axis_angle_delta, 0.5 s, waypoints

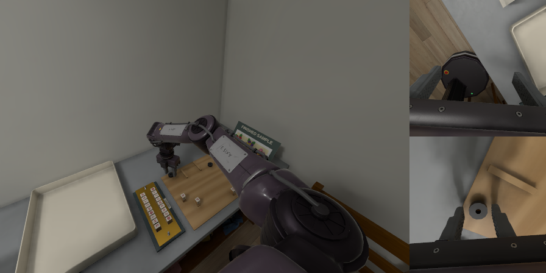R 623 -369 32, 0 0 -100, -95 -32 0, 42. L 444 267 292, 0 0 -100, 67 -75 0, 110. Base. Camera 115 -66 667, 54 -61 -58, -75 -66 0

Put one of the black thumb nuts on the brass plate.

right position: 0.0 0.1 -1.0; rotation: -0.23 -0.96 -0.15 0.1
left position: 0.0 0.0 -0.1
base: 0.0 0.0 0.0
